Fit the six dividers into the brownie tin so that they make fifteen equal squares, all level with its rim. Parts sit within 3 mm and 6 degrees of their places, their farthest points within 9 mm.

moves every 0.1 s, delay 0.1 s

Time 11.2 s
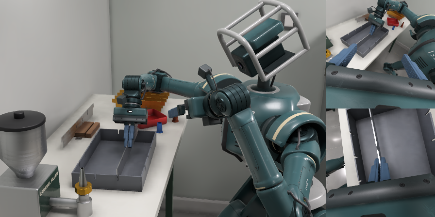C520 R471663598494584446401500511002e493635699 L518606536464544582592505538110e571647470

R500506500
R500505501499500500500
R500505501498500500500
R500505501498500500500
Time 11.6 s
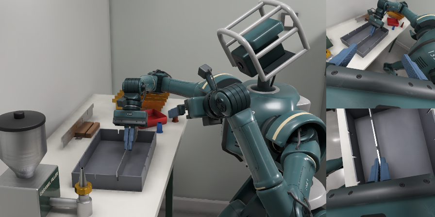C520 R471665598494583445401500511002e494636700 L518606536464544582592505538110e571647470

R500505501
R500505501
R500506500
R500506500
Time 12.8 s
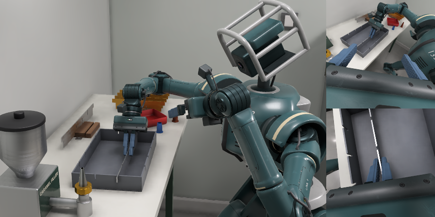C520 R471670599494583444401500511017e495637701 L518606536464544582592505538110e571647470

hold
R500499500
R500493500
R500485501
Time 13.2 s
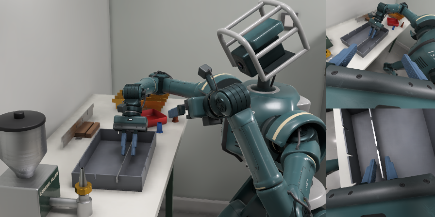C520 R471668599494582444401500511022e495637701 L518606536464544582592505538110e571647470

R497472504
R492464510
R483465522
R474474534
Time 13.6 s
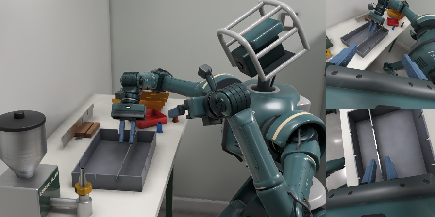C520 R467656603494582444401500511022e496634702 L518606535464544582592505538110e571647470

R469485542499501500500
R466492545
R465497546
R465500545500501500500
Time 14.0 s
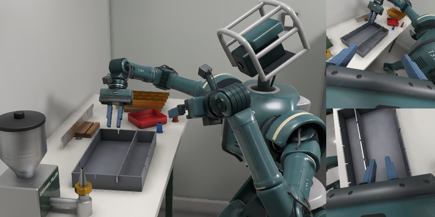C520 R451651624494582443401500512022e502633707 L518606536464544582592505538110e571647470

R466501545
R466500545500501501500e504498504
R466500545500501501500e501496501 Le500499500
R466501545500501500500
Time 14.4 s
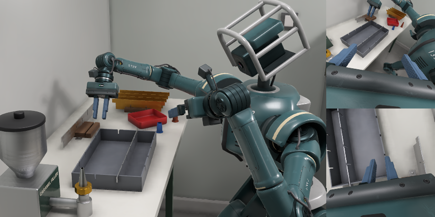C520 R439651641492582443401500513022e503633709 L518606536464544582592505538110e571647470

R466502544500501500500
R466505544
R467510543500501501500
R469516540500502501500
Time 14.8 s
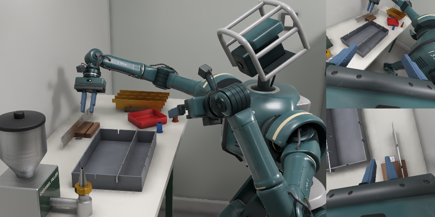C520 R424653659492581442401500514022e499633705 L518606536464544582592505538110e571647470

R475525532
R482530522
R490530511
R497526503
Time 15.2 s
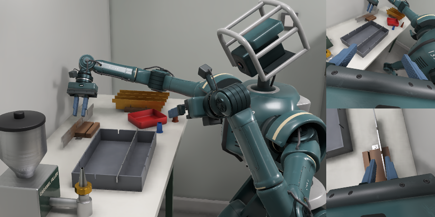C520 R416664669491581442401500515022e495635701 L518606536464544582592505538110e571647470

R500518500
R500511500
hold
hold
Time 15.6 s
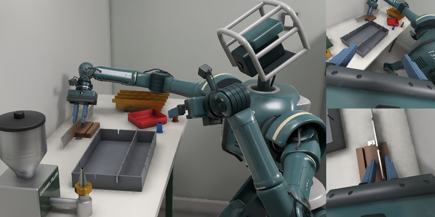C520 R416670669491581443401499515022e496637702 L518606536464544582592505538110e571647470

hold
R500500500500500500478
hold
hold
hold
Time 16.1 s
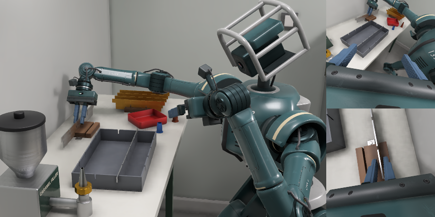C520 R416670669491581443401499515006e496637702 L518606536464544582592505538110e571647470

hold
hold
R500499500
R500494500
R500487499
